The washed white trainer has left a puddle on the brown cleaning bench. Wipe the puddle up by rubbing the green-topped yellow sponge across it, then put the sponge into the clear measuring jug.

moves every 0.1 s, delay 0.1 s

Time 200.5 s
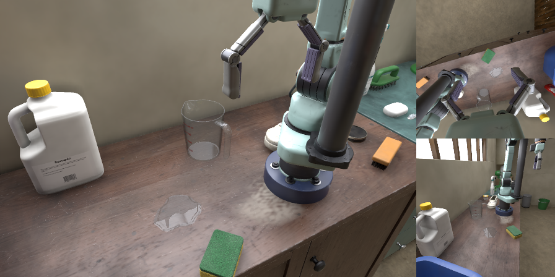C536 R518533322498600493411495454092e553490383

hold
R499505501499501500500
R499512503498502499500
R497526507495504497500
R496541512492506495500
R495554516490507494500
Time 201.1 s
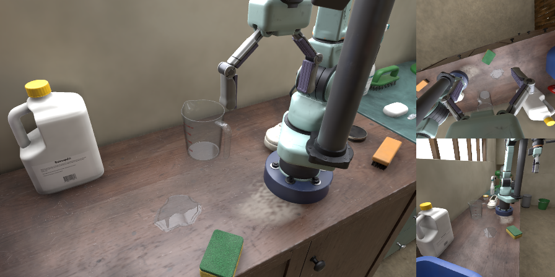C536 R518539323499599490410495457092e554490385

R495560517488508494500
R494563518487509494500
R494563518487509494500
R493563518487509494500
R494563518487509495500
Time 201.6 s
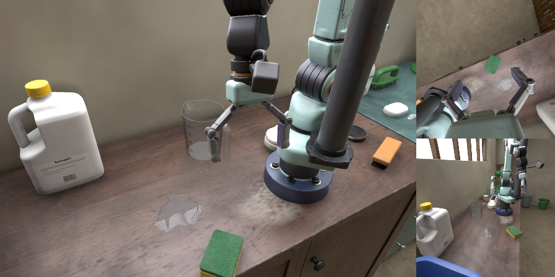C536 R515567331507595470405497470092e554490388

R494563518487509496500
R494563518487509496500
R493563518487509496500
R493563518487509497500
R493562518487509497500
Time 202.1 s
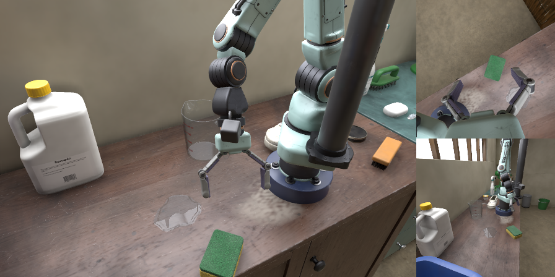C536 R512595339508587451401500483092e536494382

R493561518487509498500
R494552516488507498500
R496540512491506499500
R498524507
hold
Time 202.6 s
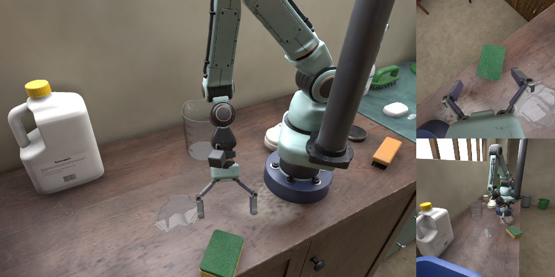C536 R510615345505578438400500493092e508511381

R499504501
hold
hold
R500500499
R500505496
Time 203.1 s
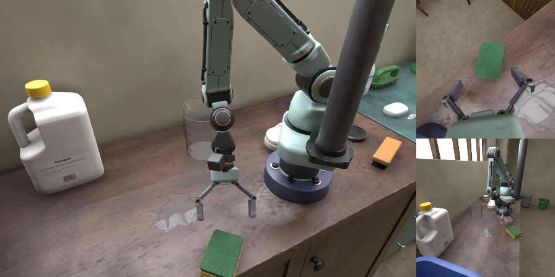C536 R510616345504578438400500494092e507512382

R500511492
R499520486499499500500
R499526482
R500528483
R501524486500500500460
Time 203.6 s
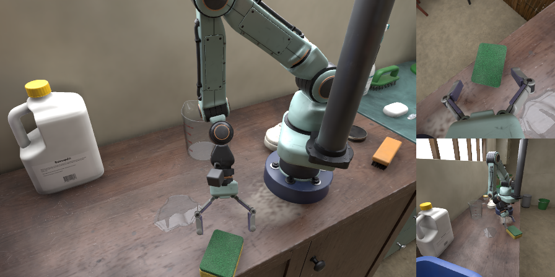C536 R510625339505577437400500492092e501521377

R500517492500500500460
R500510496500500500460
hold
R500502500500500500462
hold
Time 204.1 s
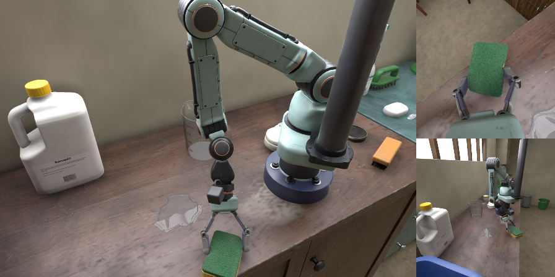C536 R510629337505577437400500493054e498526375

R500500501
R497494502501497500500
R492487505501494500500
R478480511500490500500
R464476518500486500500
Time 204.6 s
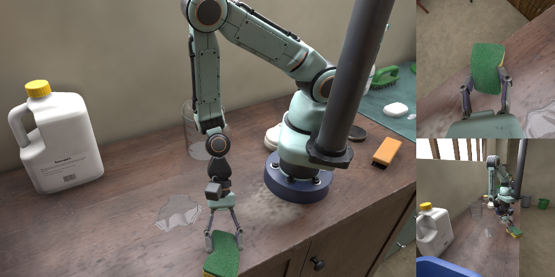C536 R507626339509578438401500487048e500522377

R452480525500483500500e504489519
R446489529500481500500
R444499530500481500500
R447507529500482500500
R457509523500485500500
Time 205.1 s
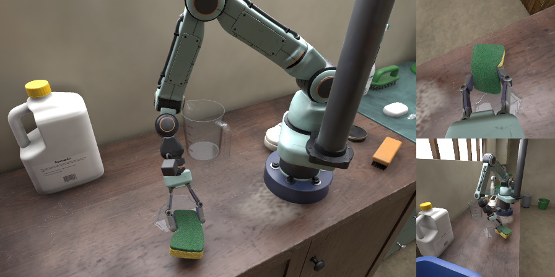C536 R485621350525577442408500461047e498523385

R470509517500489500500
R483506509
hold
hold
hold
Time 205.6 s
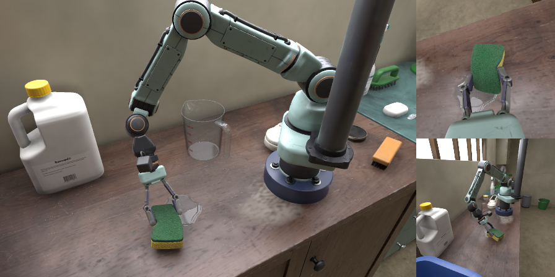C536 R477624355530577444412500453047e494530388

R501507503
R501514507
R498517516
R492515523
R487510530
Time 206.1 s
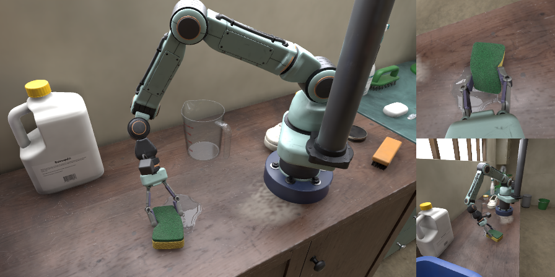C536 R477628357530577444412500453048e492532389

R484506535501500500500
R484504538
R488502538
R502502534e500503513
R516502527
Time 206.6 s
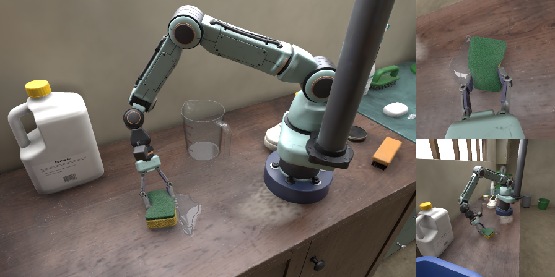C536 R471629371530577444412500452048e491537398

R527502512
R530502497
R529501481501500500497
R526501472
R525501468
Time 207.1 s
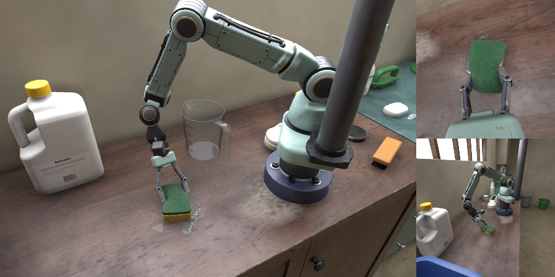C536 R482629372529578445412500453047e493532394

R526502471
R530501484
R532502501
R524501517
R512502528
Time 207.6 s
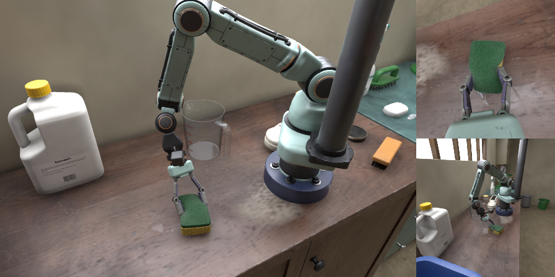C536 R493629367529578444412499453047e494528390

R498502534
R489502537e496508519
R483501537e496510520
R482498537e498508520
R484484532
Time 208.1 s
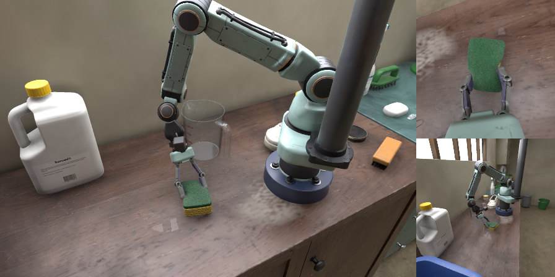C536 R489629381530577444412500452047e494531398

R488468525503501501500
R492454517508502504500
R497448512514504507500
R501446509518505509500
R503447509520506510500
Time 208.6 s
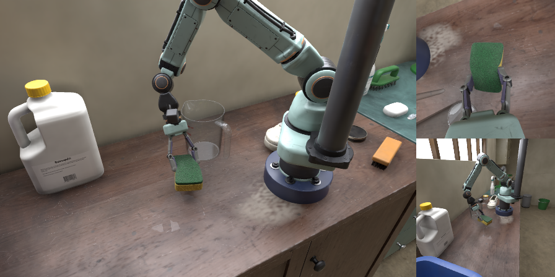C536 R486614389524585452411500455047e500519399

R504448511520506509500
R505450514521506509500
R506452518521506508500
R508454522521506508500
R510457528521505508500
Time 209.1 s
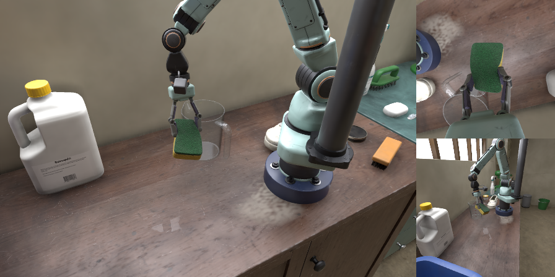C536 R488590396507598482407500464047e531495389

R512462532521505508500
R514468538522506507500
R516474542522506506500
R517481546523506506500
R517487547522505506500
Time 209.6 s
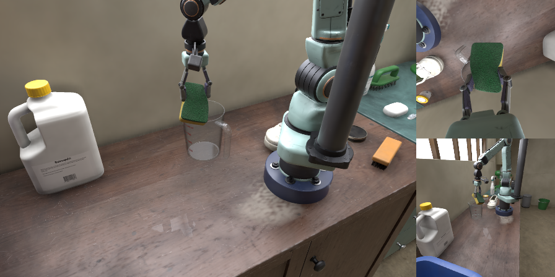C536 R494577412496599513404500472047e552490393

R515493541519505505500
R512496532515504503500
R507498519
R503499509
R500500503502500500500
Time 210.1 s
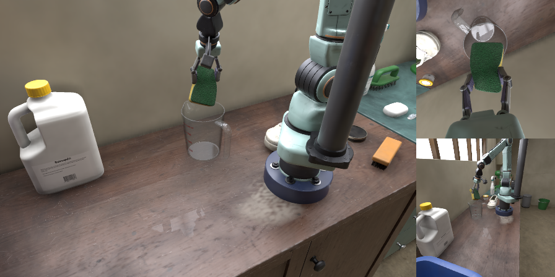C536 R499575424493594532403500477047e557490395

hold
hold
R500508500
R499518500
R499534500
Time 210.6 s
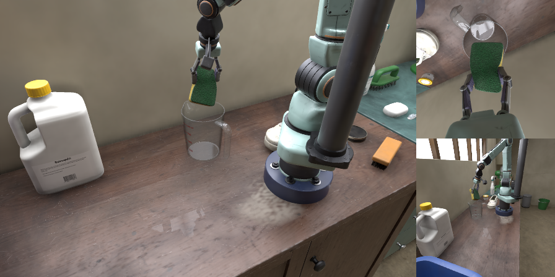C536 R499576424492594534403501477047e556490395

R499545500
R500553500e448510480
R501555500e442516479
R501552500
R501547499
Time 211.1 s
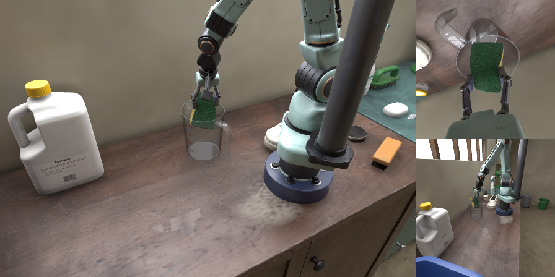C536 R499598425493594534403501477047e533494386

R500540499
R500532499
R500522500
R500512500499500501521
R500506500
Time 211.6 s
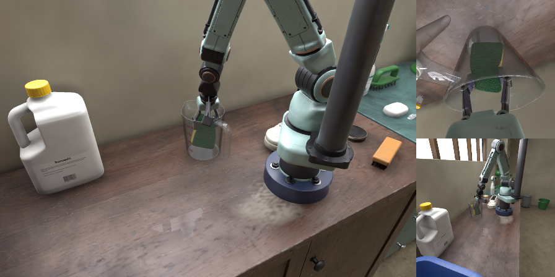C536 R499611424493594533403500477049e518502384

R500504500
hold
hold
hold
hold
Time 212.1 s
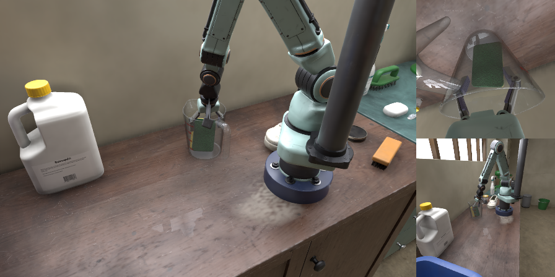C536 R499612424492594533403500477068e517503384

hold
R500494500
R500485500
R499470500
R499457500
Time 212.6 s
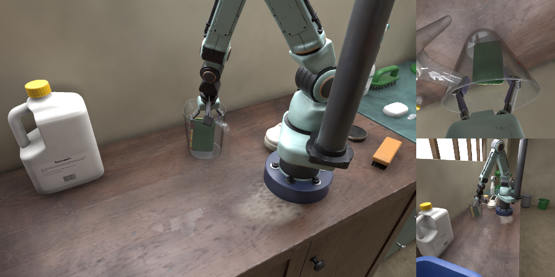C536 R499608424492594533403500477068e522500385

R500448500499500499500
R501445500497500499524
R501447500491500497500
R500452500487500497500
R500462500485500496500
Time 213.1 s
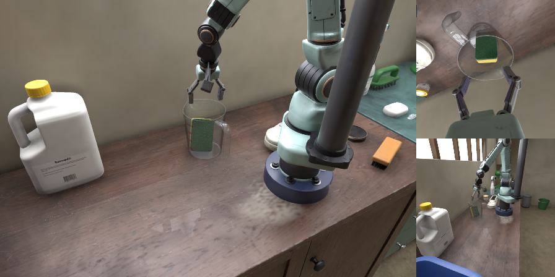C536 R499586424494597525403500477078e547490392

R500472500487500497500
R501484500
R500493500496500499500
hold
R500500500
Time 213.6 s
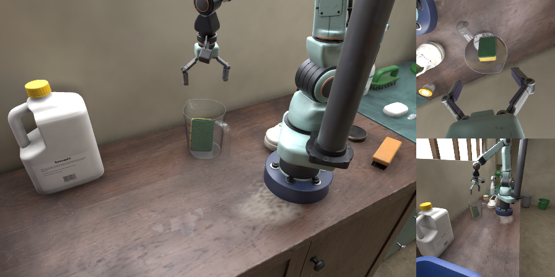C536 R499579424497599513403500477092e551490394

hold
hold
hold
hold
hold
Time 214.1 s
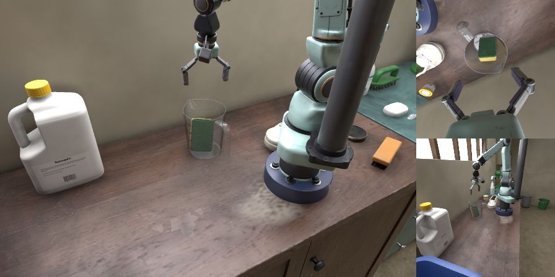C536 R499579424497599513403500477092e551490394

hold
hold
hold
hold
hold
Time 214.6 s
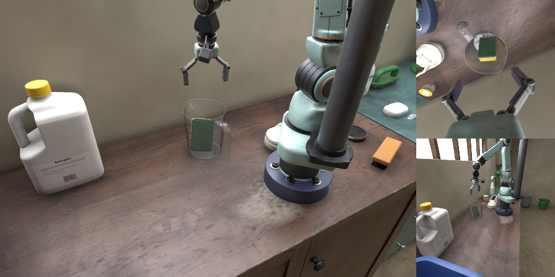C536 R499579424497599513403500477092e551490394

hold
hold
hold
hold
hold
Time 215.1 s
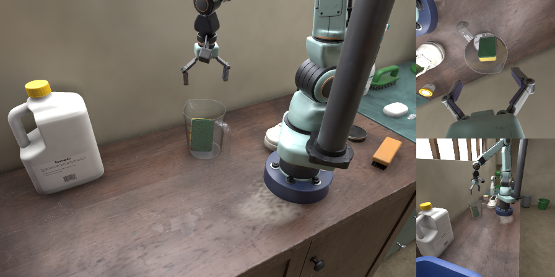C536 R499579424497599513403500477092e551490394

done
